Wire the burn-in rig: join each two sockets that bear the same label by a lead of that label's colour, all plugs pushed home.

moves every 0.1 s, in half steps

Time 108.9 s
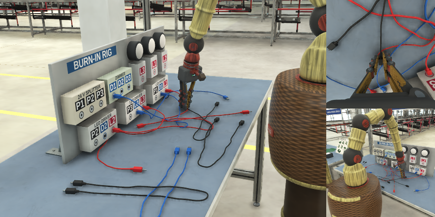C520 R521628623488598517419500442014e569467587

R482428516502476500500
R472432526500460500500
R461446538500448500500
R458464542500444498500
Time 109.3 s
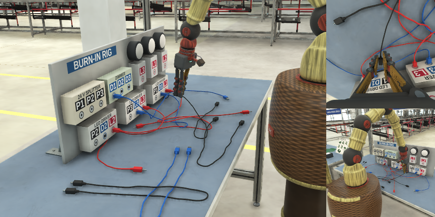C520 R515616629484598513438500421014e572459588

R460486540500446500500
R466516531500454500500
R472540522502468500500
R474544517502484500500
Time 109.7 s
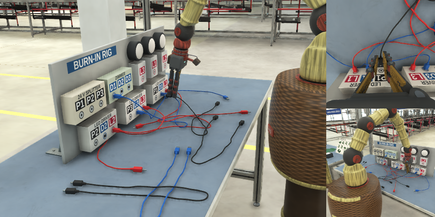C520 R508621636482598508463500407014e569465594

R473530512
R475512509
R480500506
R487494505
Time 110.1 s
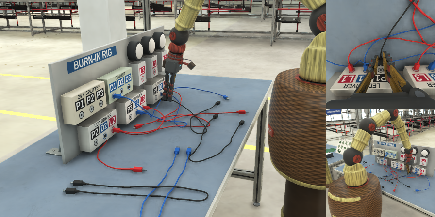C520 R502624638481598508463501407014e565470596

R489496504
R493496505
R495498503
R498496502
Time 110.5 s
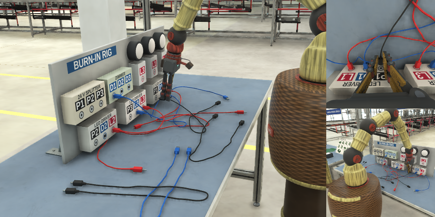C520 R501624639481598508463500407014e564471597

R498496500
hold
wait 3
R498496500
R496494501500500502500
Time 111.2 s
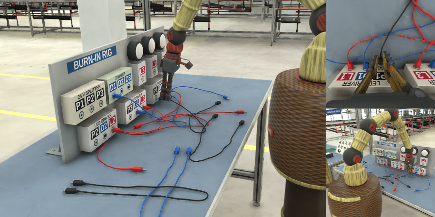C520 R500624639481598508463500407014e564471597

R493494503
R493494503
R493496503
R491496502
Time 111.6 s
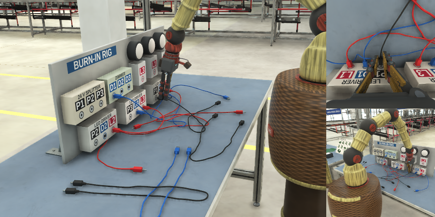C520 R498624640481598507463500407014e563472597

R489496504
R487496505502500502500
R482496506
R477494509503500505500
